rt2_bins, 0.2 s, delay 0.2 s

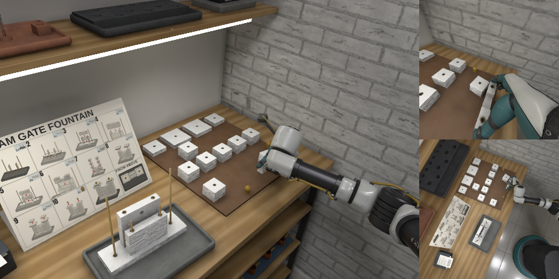R 414 -749 894, 39 -18 -91, -41 -91 0, 96, tips 15 -18 120, 21 110 122, 4 110 123, -12 106 122, -28 102 103. Base. Camera 333 190 1575, 26 -79 -56, -94 -35 6

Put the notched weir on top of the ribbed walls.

0 129 129 129 128 128 128 0 128 128 128 128 128 128 128 128 128 128 128 128 128 128 128 128 128 128
